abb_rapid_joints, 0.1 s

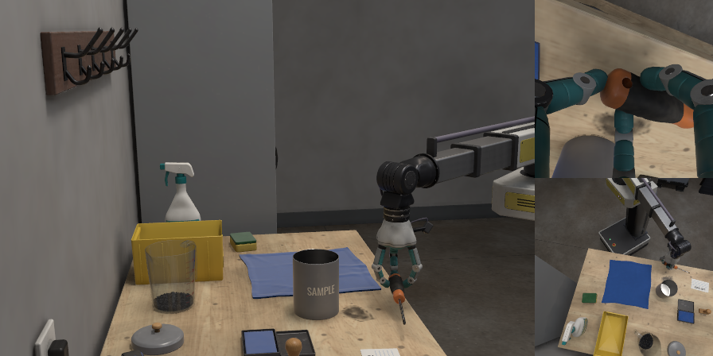R joints -82 148 148 0 -90 -44, 154 727 64, 0 0 -100, -58 81 0, 32, tips 0 -23 145, 22 12 146, -21 12 146. Torso joints 730. Camera -578 2036 648, 63 -74 -22, -76 -65 -2
MoveAbsJ [-81.8,147.8,147.8,0.0,-90.2,-43.6], vmax, fine, tool0;
g_MoveTo 32.3;
Set_thumb [0.0,-23.4,145.1];
Set_index [21.5,11.8,146.1];
Set_middle [-21.2,12.4,145.7];
Set_torso [730.0];

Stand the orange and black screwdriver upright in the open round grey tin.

MoveAbsJ [-81.8,147.7,147.7,0.0,-90.2,-43.6], vmax, fine, tool0;
g_MoveTo 17.4;
Set_thumb [0.0,-12.4,140.4];
Set_index [4.9,3.0,137.8];
Set_middle [-6.6,3.3,138.8];
Set_torso [757.9];
